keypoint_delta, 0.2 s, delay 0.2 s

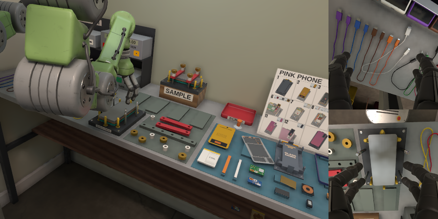R -123 394 827, -1 100 0, -90 0 43, 79, tips 18 -48 147, 18 47 147, -18 48 147, -18 -47 147. L -503 352 1151, 0 100 0, 100 0 -5, 126, tips 18 74 147, 18 -74 147, -18 -74 147, -18 74 147. Base. Camera 498, 5 46 88, 99 -11 0

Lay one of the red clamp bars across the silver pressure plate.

R500496500477500511522500490t500514500i500487500m500487500r500513500 L500500500 B500500500
